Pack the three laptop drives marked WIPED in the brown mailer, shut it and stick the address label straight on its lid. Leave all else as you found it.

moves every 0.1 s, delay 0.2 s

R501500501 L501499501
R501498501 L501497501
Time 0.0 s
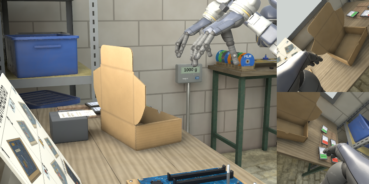C511 R551532592500600500400500498096t515488623i521606624m504606625r487607622l472604602e625524555 L552529501500600500600500502096t515512623i521394624m504394625r487393622l472396602e623518451

R501493501e500493500 L501493501e500494500
R501486501e500486500 L501486501e500487500
R501480501e499482500 L501480501e500482500
R502476501e498479500 L502475501e499479501
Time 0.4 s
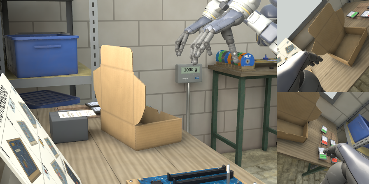C511 R551529592500600500400500498096t515488623i521606624m504606625r487607622l472604602e625521555 L552526501500600500600500502096t515512623i521394624m504394625r487393622l472396602e623515451

R501479501e499481500 L501478502e499481500
R501480501e500481500 L501480502e500481500
R501478502e500479500 L501479501e500480500
R501477502e500477500 L502477501e500478500
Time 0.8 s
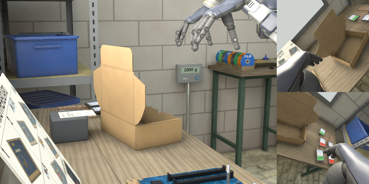C511 R551519592500600500400500498096t515488623i521606624m504606625r487607622l472604602e624512555 L552516501500600500600500502096t515512623i521394624m504394625r487393622l472396602e622506451

R501478501e500478500 L502477501e500479500
R502479501e500480500 L501479501e500480500
R502480501e500481500 L501480501e500481500
R501481501e500482500 L501480501e500481500
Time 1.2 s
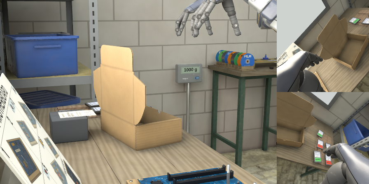C511 R551509592500600500400500498096t515488623i521606624m504606625r487607622l472604602e624502555 L552507501500600500600500502096t515512623i521394624m504394625r487393622l472396602e622496451

R501481501e500481500 L501480501e500481500
R501483502e500483500 L501483502e500484500
R501481501e500482500 L501481502e500483500
R501481501e500481500 L501480501e501482500
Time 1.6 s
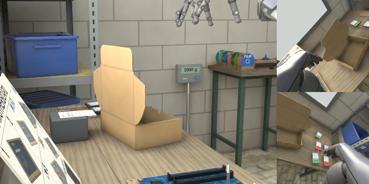C511 R551501592500600500400500498096t515488623i521606624m504606625r487607622l472604602e624494555 L552499501500600500600500502096t515512623i521394624m504394625r487393622l472396602e622488451

R501485501e501485500 L502484501e501485500
R501491501e502490500 L502491501e502490500
hold
hold
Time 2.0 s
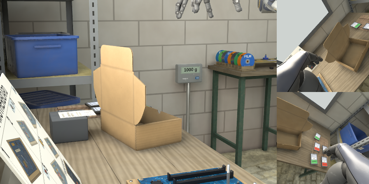C511 R551495592500600500400500498096t515488623i521606624m504606625r487607622l472604602e625487555 L552492501500600500600500502096t515512623i521394624m504394625r487393622l472396602e623481451

hold
hold
R502499502
R502499502
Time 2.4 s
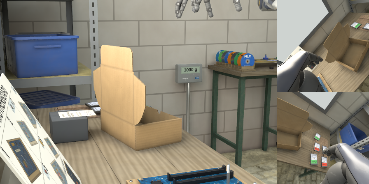C511 R551495592500600500400500498096t515488623i521606624m504606625r487607622l472604602e625487555 L552492501500600500600500502096t515512623i521394624m504394625r487393622l472396602e623481451

R500498502500500501500
R497496504501500502500e495503501
R495494506502500504500e491506503
R493492508503500505500e488508504
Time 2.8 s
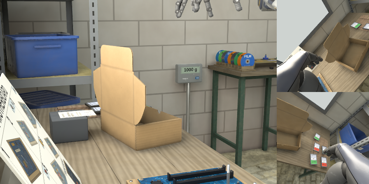C511 R550494592498600501400498497096t515488623i521606624m504606625r487607622l472604602e624487556 L552492501500600500600500502096t515512623i521394624m504394625r487393622l472396602e623481451

R491489510503501506500e484511505
R489488511504500508500e482514507
R487486513506500509500e479517509
R486485514508500509500e477518511
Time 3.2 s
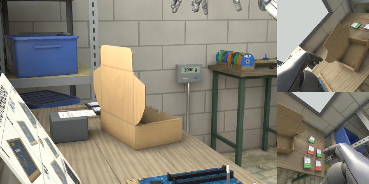C511 R546490596489599506401489498096t515488623i521606624m504606625r487607622l472604602e618492558 L552492501500600500600500502096t515512623i521394624m504394625r487393622l472396602e623481451

R485484514509499510500e475520514
R485483514511498510500e474522517
R485484514513497510500e473524521
R485487513515497509500e473526525
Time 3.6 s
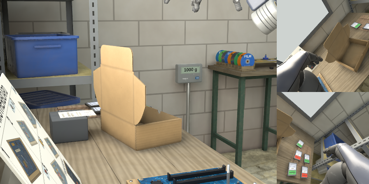C511 R538483602475595520403476494096t515488623i521606624m504606625r487607622l472604602e607501564 L552492501500600500600500502096t515512623i521394624m504394625r487393622l472396602e623481451

R485490512516496508500e473527529
R485493510518495506500e474527533
R485498509520494504500e476528538
R486506507521493502500e480529542
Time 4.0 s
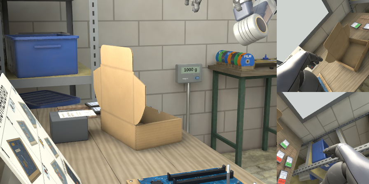C511 R530478607462583541407468480096t515488623i521606624m504606625r487607622l472604602e595512576 L552492501500600500600500502096t515512623i521394624m504394625r487393622l472396602e623481451

R486514506522492499500e484530545
R486523506522491496500e489529547
R487533506522490492500e494528549
R489542507521489489500e499526550
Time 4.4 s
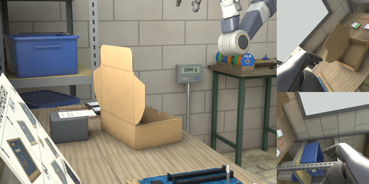C511 R522485611457564563411482457096t515488623i521606624m504606625r487607622l472604602e588525596 L552492501500600500600500502096t515512623i521394624m504394625r487393622l472396602e623481451

R492548509519488486500e504524549
R495550510516488485500e506519546
R498548511512488485500e507515543
R500546512509487484500e507511541
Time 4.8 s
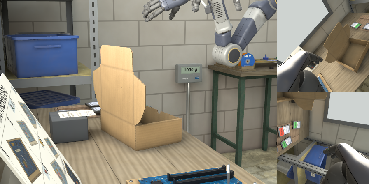C511 R519503614457554572419511443096t515488623i521606624m504606625r487607622l472604602e589536617 L552492501500600500600500502096t515512623i521394624m504394625r487393622l472396602e623481451

R503544513506487483500e508507539
R506542514503488483500e509505538
R507536515501488485500e508502537
R508530517500488486500e507499537
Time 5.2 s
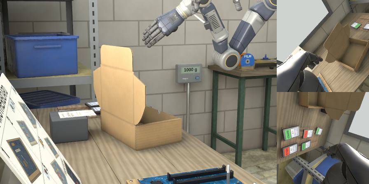C511 R520526620457558569440538430096t515488623i521606624m504606625r487607622l472604602e592540635 L552492501500600500600500502096t515512623i521394624m504394625r487393622l472396602e623481451

R510524519498489486500e506496536
R512522520497490487500e508495535
R515522520496490487500e511495535
R519522519495491486500e513494533
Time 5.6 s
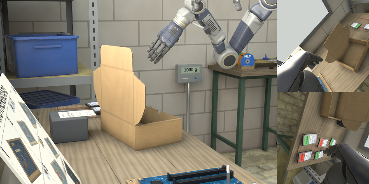C511 R523536626459567562458547422096t515488623i521606624m504606625r487607622l472604602e596539650 L552492501500600500600500502096t515512623i521394624m504394625r487393622l472396602e623481451

R523522519494492486500e515494531
R526521518494492486500e518494530 L501499501
R528520517493493486500e520494527
R530518515492494486500e521494525
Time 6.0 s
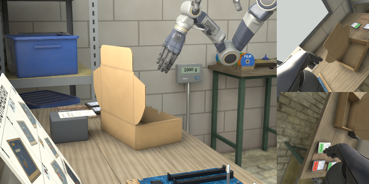C511 R535547635468581550482546413096t515488623i521606624m504606625r487607622l472604602e603537665 L552492501500600500600500502096t515512623i521394624m504394625r487393622l472396602e623481451

R532517513491495486500e522495523
R532515512490496487500e523495520
R532512510490497488500e523495517
R531510508490497489500e523495515
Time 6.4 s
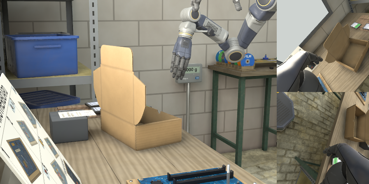C511 R547555640480590538496538407096t515488623i521606624m504606625r487607622l472604602e614534675 L552492501500600500600500502096t515512623i521394624m504394625r487393622l472396602e623481451

R530508506490498490500e522495513
R529506505490499490500e521495511
R527504503490499491500e520496509
R524503502490499493500e519496507
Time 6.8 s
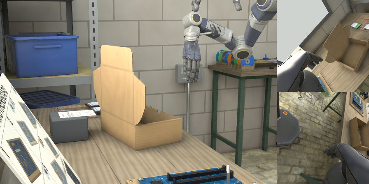C511 R561559642494597523504523403096t515488623i521606624m504606625r487607622l472604602e624532680 L552492501500600500600500502096t515512623i521394624m504394625r487393622l472396602e623481451

R522502502491500494500e517497506
R519501501492500494500e515497505
R516500500493500495500e512497503
R514499500494500496500e510498502
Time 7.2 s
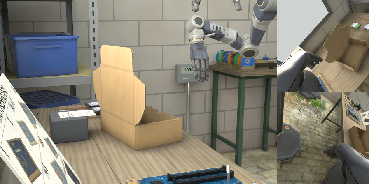C511 R570560642503600509506509401096t515488623i521606624m504606625r487607622l472604602e632531683 L552492501500600500600500502096t515512623i521394624m504394625r487393622l472396602e623481451

R512499500495500497500e509499502
R508499500496501498500e506499502
R505500500e503499501
R503500500499500499500
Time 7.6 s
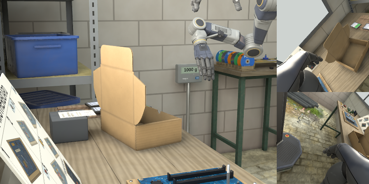C511 R575560642508600501506501400096t515488623i521606624m504606625r487607622l472604602e636531684 L552492501500600500600500502096t515512623i521394624m504394625r487393622l472396602e623481451

hold
hold
L497507500500503503500
L492515500501506506500
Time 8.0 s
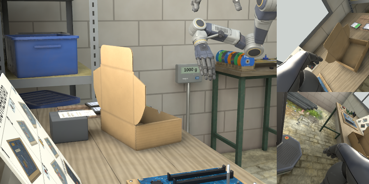C511 R576560642509600500506500400096t515488623i521606624m504606625r487607622l472604602e637530684 L552492501500600500600500502096t515512623i521394624m504394625r487393622l472396602e623481451

L488524500502510508500
L485529500503512510500
L483532500503513511500e517547509
L483532500502513512500e518545512
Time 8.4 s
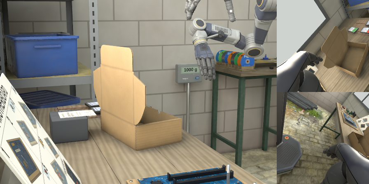C511 R576560642509600500506500400096t515488623i521606624m504606625r487607622l472604602e637530684 L546502501489599504599511489096t515512623i521394624m504394625r487393622l472396602e627496452

L483532500502513512500e517544516
L483532500503513511500e514542519
L482532500503513511500e512538520
L483531500503513511500
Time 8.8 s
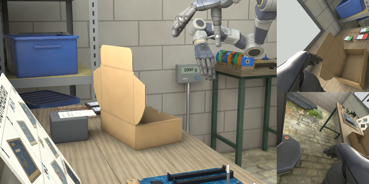C511 R576560642509600501506500400096t515488623i521606624m504606625r487607622l472604602e637530684 L537516501474596511591528470096t515512623i521394624m504394625r487393622l472396602e634515459

L486525500502511510500
L491517500501507507500
L496509500500504504500
hold
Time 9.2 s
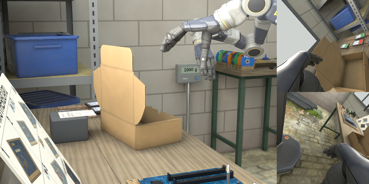C511 R576560641509600500506500400096t515488623i521606624m504606625r487607622l472604602e637530684 L530527502463591519581542458096t515512623i521394624m504394625r487393622l472396602e636527466

hold
hold
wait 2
L502498500
hold
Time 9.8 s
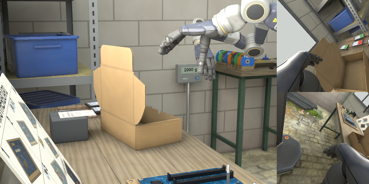C511 R576560642509600500506500400096t515488623i521606624m504606625r487607622l472604602e637530684 L529528502462591520579542456096t515512623i521394624m504394625r487393622l472396602e636527467

hold
hold
B503498504
B510494514
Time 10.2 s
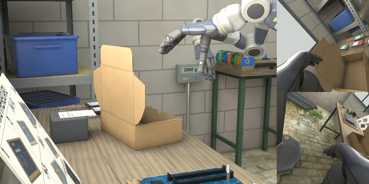C511 R576560642509600500506500400096t515488623i521606624m504606625r487607622l472604602e637530684 L530528502462591520579542456096t515512623i521394624m504394625r487393622l472396602e637527467

B521488529
B533482543
B542477554
B549475563
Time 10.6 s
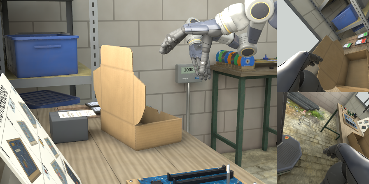C511 R560559638508600501516500401096t515488623i521606624m504606625r487607622l472604602e619530686 L528527494460590516583543465096t515512623i521394624m504394625r487393622l472396602e637527470

B553473569
B554472571
B552473569
B549476565
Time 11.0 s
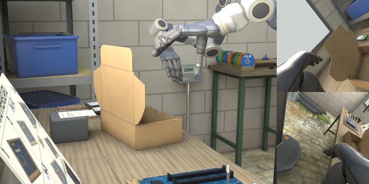C511 R528560629509600503534500406096t515488623i521606624m504606625r487607622l472604602e574530687 L523528482459591508589542481096t515512623i521394624m504394625r487393622l472396602e636527478

B543478557
B534482545
B523487531
B512493517
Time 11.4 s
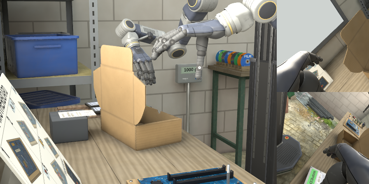C511 R501560614508600504550500413096t515488623i521606624m504606625r487607622l472604602e537530679 L522528468458591501591542497096t515512623i521394624m504394625r487393622l472396602e634527485

hold
hold
hold
hold
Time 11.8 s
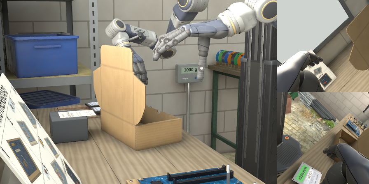C511 R498559611508600505552500415096t515488623i521606624m504606625r487607622l472604602e532530678 L523527466457590500590543499096t515512623i521394624m504394625r487393622l472396602e634527486

hold
hold
hold
hold
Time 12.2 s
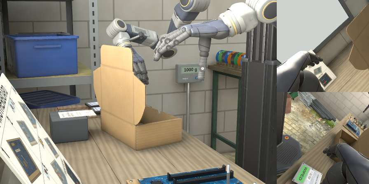C511 R497560611508600505552500415096t515488623i521606624m504606625r487607622l472604602e531530677 L523528466458591500591542499096t515512623i521394624m504394625r487393622l472396602e634527486

hold
hold
R500507500t500505501i500495501m500495500r500495500l500497502e500496504
R500515500e501494507
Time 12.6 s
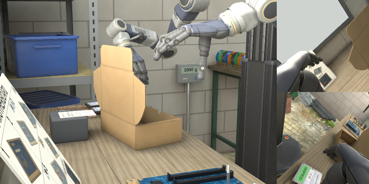C511 R498560611508600505552500415096t515488623i521606624m504606625r487607622l472604602e531530678 L523528466458591500591542499096t515512623i521394624m504394625r487393622l472396602e634527486

R501524501t500505501i500494501m500495500r500495500l500497502e505499503
R501532501t500503501i500498500m500499500r500496500l500497502e509506498
R501535500t500510502i500496501m500498500
R501535500t500503500i500499500m500499500
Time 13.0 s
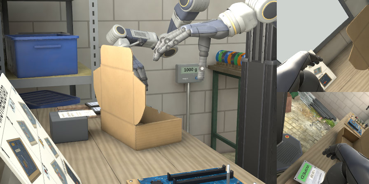C511 R497570611508600505552500415091t515494624i521599626m504601625r488600622l472600605e533530679 L523528466458591500591542499096t515512623i521394624m504394625r487393622l472396602e634527486

R501530501t500508501i500496501m500497500
R501523501t500498499i500499499m500497500r500497500l500497501
R501517500t500506499i500491499m500489500r500489500l500489503
R500513501t500507499i500491499m500488500r500488500l500489503
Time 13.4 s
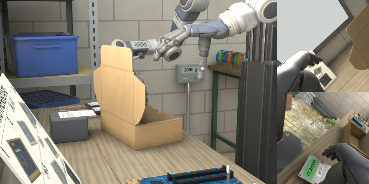C511 R498583611508600505552500415081t515501626i521595626m504598625r488598622l472596606e536534676 L523528466458591500591542499096t515512623i521394624m504394625r487393622l472396602e634527486

R501507501t500509499i500489500m500488500r500489500l500495501
R501502500t500503500i500494500m500495500r500495500l500501499
Rt500503500i500498500m500501500r499500500l499501498
Rt500513500i500496500m500499500r500499500
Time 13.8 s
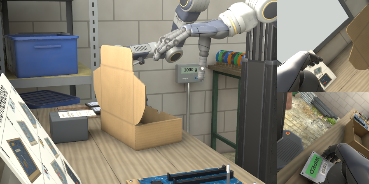C511 R498587611508600505552500415067t515504624i521586625m504586625r488586622l473583611e537535675 L523528466458591500591542499096t515512623i521394624m504394625r487393622l472396602e634527486

Rt500521499i500492500m500497499
Rt500522499i500490500m500495499
Rt501522498i500488499m500493499r500497500l500499500
hold
hold
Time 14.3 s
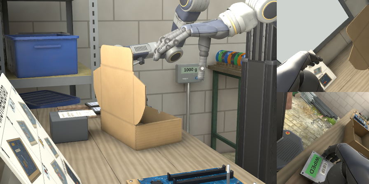C511 R498587611508600505552500415065t516507624i521586625m504587625r487587622l472583609e537535675 L523528466458591500591542499096t515512623i521394624m504394625r487393622l472396602e634527486

Rt500522498
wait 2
R501491501
R501480501
R500468501
R500458499500501500500e490489508
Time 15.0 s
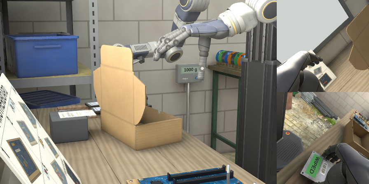C511 R498583611508600505552500415065t516507624i521586625m504587625r487587622l472583609e537534676 L523528466458591500591542499096t515512623i521394624m504394625r487393622l472396602e634527486

R497458494500506500500e488490506
R493465487500511500500e488495501
R490478483500514500500e490500496
R488490480500516500500e494503493
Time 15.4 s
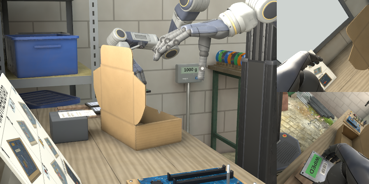C511 R496566608508600504544500410065t516507624i521586625m504587625r487587622l472583609e532530678 L523528466458591500591542499096t515512623i521394624m504394625r487393622l472396602e634527486

R487498479499518500500e497506491
R487501479499518500500e498507491
R488501479500518501500e497507491
R488500479500518501500
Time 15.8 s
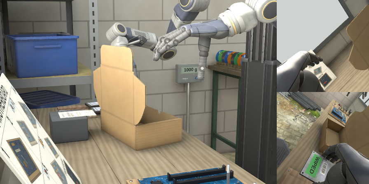C511 R489564598509600501516500401065t516507624i521586625m504587625r487587622l472583609e530533674 L523528466458591500591542499096t515512623i521394624m504394625r487393622l472396602e634527486

R488500479500517500500
R490500478499517500500
R492500477499518501500
R493500476500518501500
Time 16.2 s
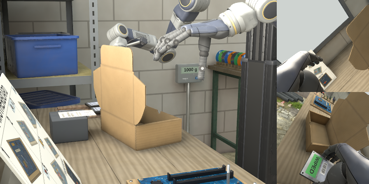C511 R485564589509600499493500400065t516507624i521586625m504587625r487587622l472583609e528535670 L523528466458591500591542499096t515512623i521394624m504394625r487393622l472396602e634527486

R495500475500517500500
R498500474500517500500
R501499472500518501500
R503499470500518501500
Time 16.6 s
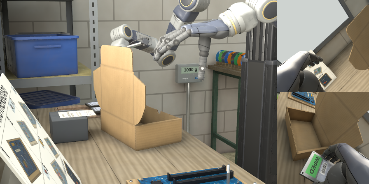C511 R482565578509600497467500406065t516507624i521586625m504587625r487587622l472583609e527539663 L523528466458591500591542499096t515512623i521394624m504394625r487393622l472396602e634527486

R507499468499518500500e494507479
R511498466499518500500
R515498464500517500500
R518498462500517500500t499522498i499488500r501497500
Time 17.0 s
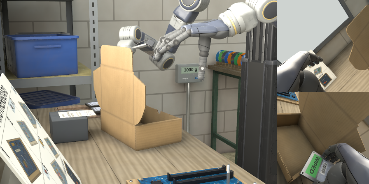C511 R485565563507600495442500418065t516507624i521586625m504587625r487587622l472583609e525542654 L523528466458591500591542499096t515512623i521394624m504394625r487393622l472396602e634527486

R520498461500518501500
R520498461500518501500
R520498461499518500500e482494459
R519499464499516500500e483492460
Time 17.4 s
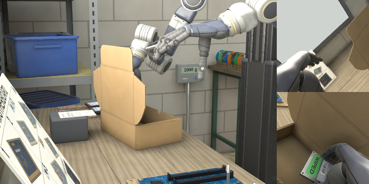C511 R494564543505600494421500439065t515507624i520586625m504587625r488587622l472583609e520544638 L523528466458591500591542499096t515512623i521394624m504394625r487393622l472396602e634527486

R513506477499510500500
R506512490500504500500
R502509498
R501502501499500500500
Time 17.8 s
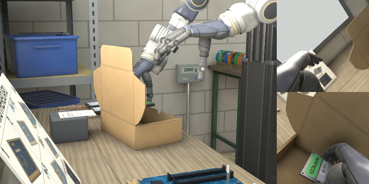C511 R498567534504600493414500450065t515507624i520586625m504587625r488587622l472583609e516542626 L523528466458591500591542499096t515512623i521394624m504394625r487393622l472396602e634527486

hold
hold
hold
hold
R500499503
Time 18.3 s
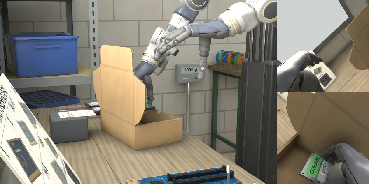C511 R498568534504600492414500450065t515507624i520586625m504587625r488587622l472583609e517543627 L523528466458591500591542499096t515512623i521394624m504394625r487393622l472396602e634527486

hold
R501499502
hold
hold
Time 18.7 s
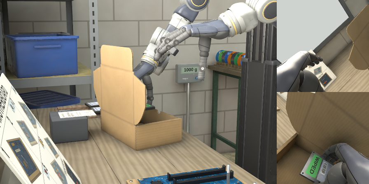C511 R498567535504600492414500450065t515507624i520586625m504587625r488587622l472583609e517543627 L523528466458591500591542499096t515512623i521394624m504394625r487393622l472396602e634527486

hold
R500507501
R500517502500501500500
R500529502
R500536501e511506506
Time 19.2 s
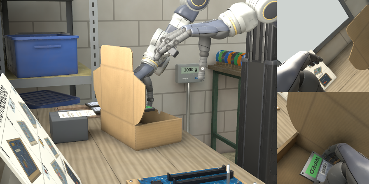C511 R498573535504600492413500450065t515507624i520586625m504587625r488587622l472583609e519544628 L523528466458591500591542499096t515512623i521394624m504394625r487393622l472396602e634527486

R500534501
R500527501
R500519502
R500513502t500516499i500491500m500495500r500498500
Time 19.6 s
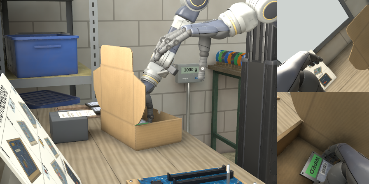C511 R498586534505600492413500450065t515507624i520586625m504587625r488587622l472583609e524547630 L523528466458591500591542499096t515512623i521394624m504394625r487393622l472396602e634527486

R501507501t500505500i500497500m500498500r500499500
Rt500499500i500501500m500501500r500501500l500501500
Rt500498500i500502500m500503500r500502500l500503500
Rt500498500i500503500m500504500r500504500l500504500
